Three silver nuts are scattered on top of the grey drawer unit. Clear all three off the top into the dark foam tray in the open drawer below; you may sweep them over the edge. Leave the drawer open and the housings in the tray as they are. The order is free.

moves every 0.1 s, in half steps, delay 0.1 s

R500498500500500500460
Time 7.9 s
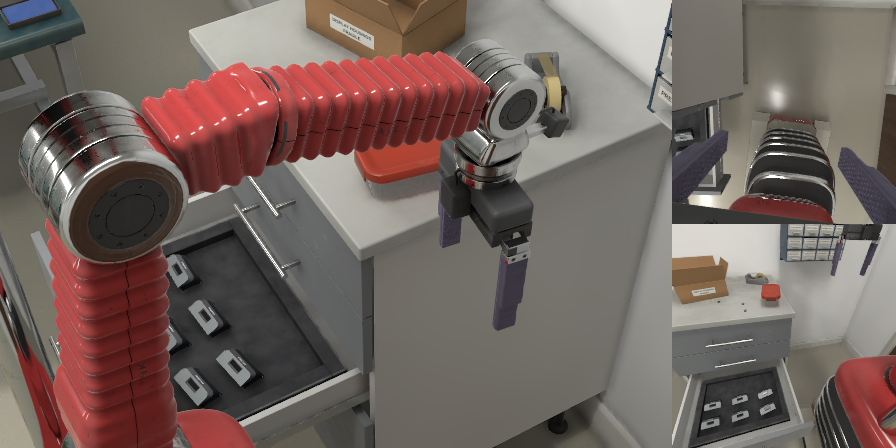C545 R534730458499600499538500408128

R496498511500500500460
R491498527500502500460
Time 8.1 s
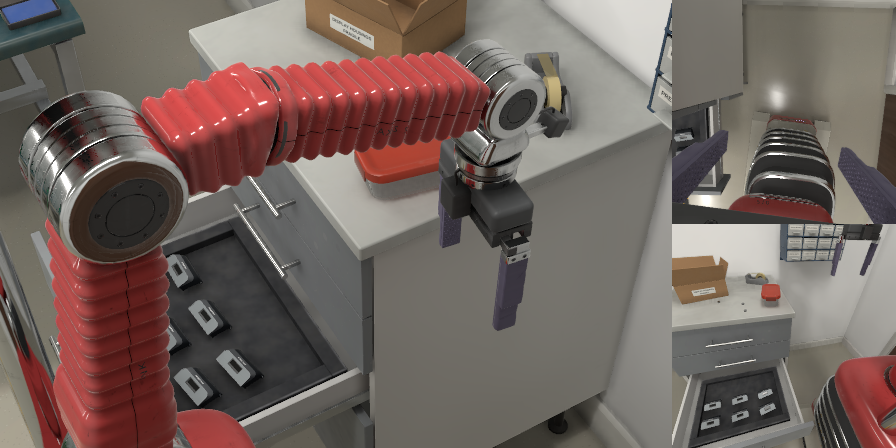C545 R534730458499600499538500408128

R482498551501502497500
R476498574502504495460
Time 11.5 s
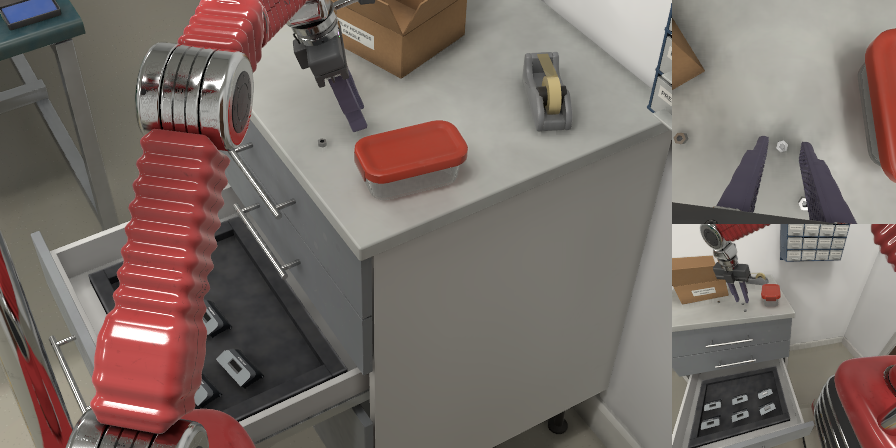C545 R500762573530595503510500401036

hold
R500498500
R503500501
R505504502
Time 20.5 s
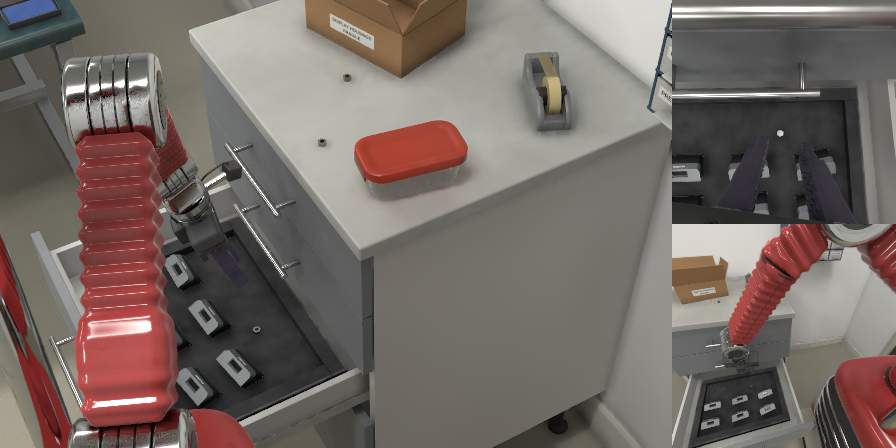C545 R448824551529595511535501406036

R491384495499490498500
R493384495499488498500
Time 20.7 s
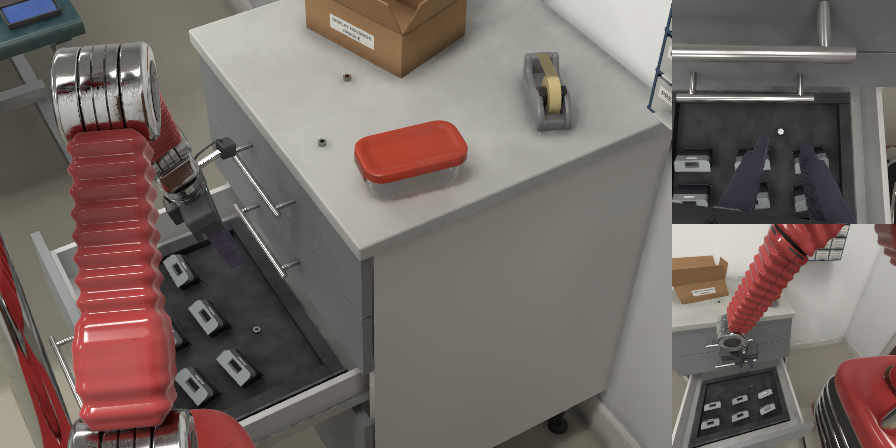C545 R447812550528595512538501407036

R493384495497488499500
R496384497498488501500
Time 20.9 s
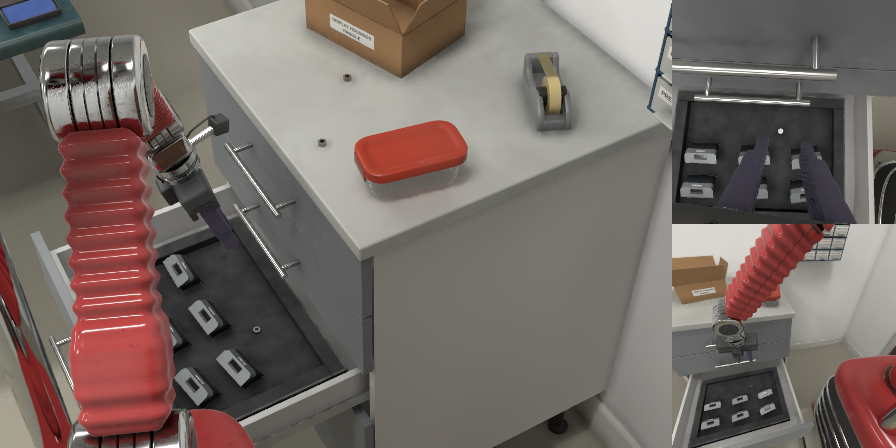C545 R446800549528595513542500409036

R499382498500488500500
R507382501500486500500
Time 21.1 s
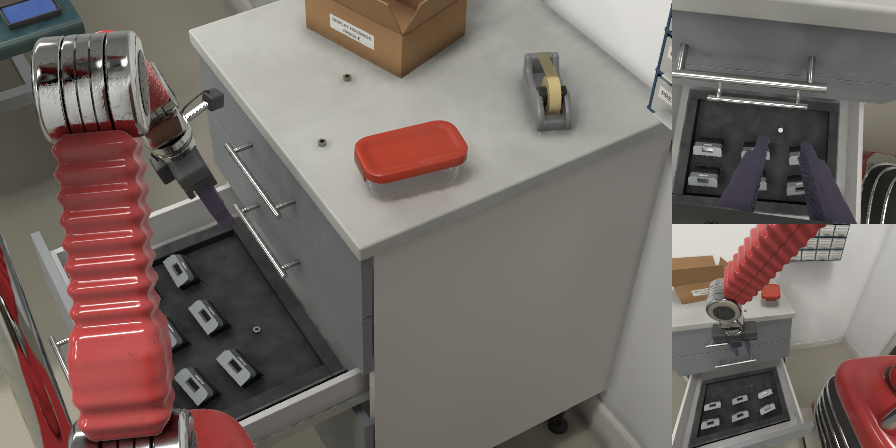C545 R446788549527595514546500411036

R513384505499486498500
R531390509499486498500
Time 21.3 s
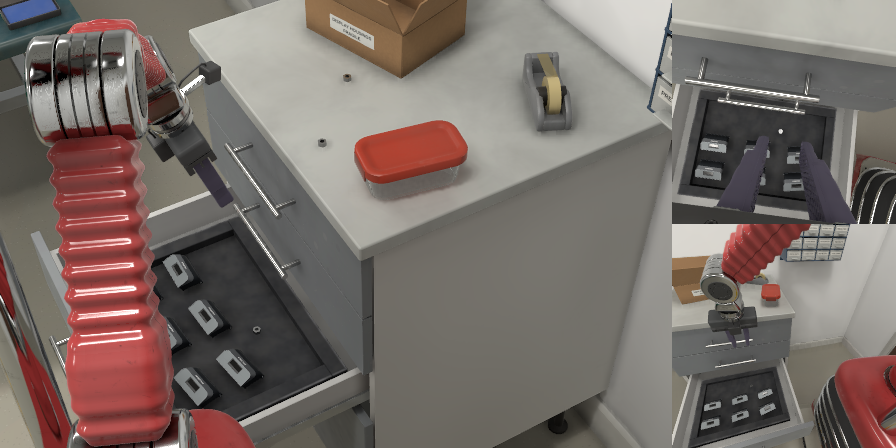C545 R447776549526595516550500414036

R548400512500488500500
R572422521500488500500
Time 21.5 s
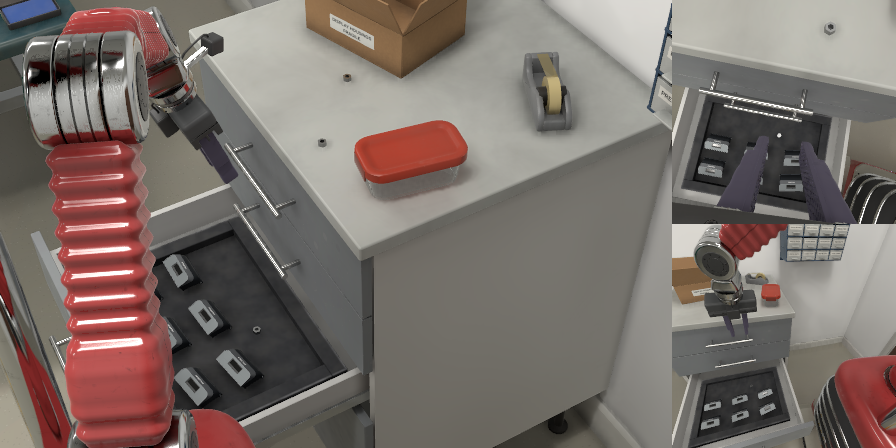C545 R450765550526595517555500416036

R589448528500490500500
R602476533499492498500
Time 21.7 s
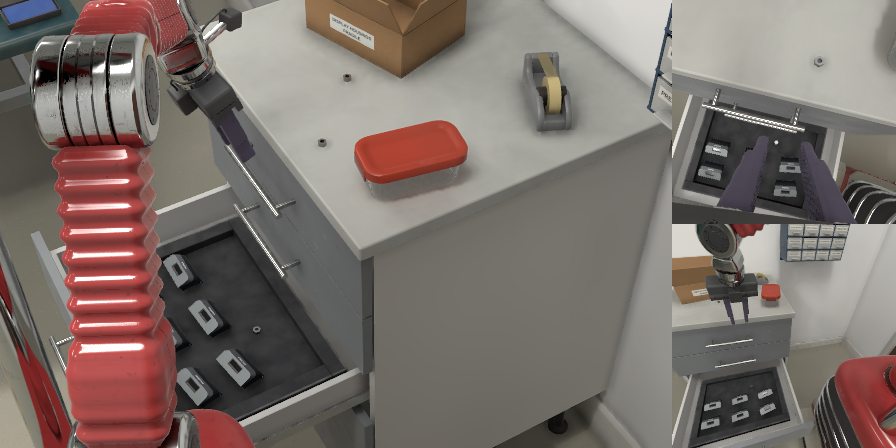C545 R458757553525595518558500419036

R608496535499494498500
R603512535
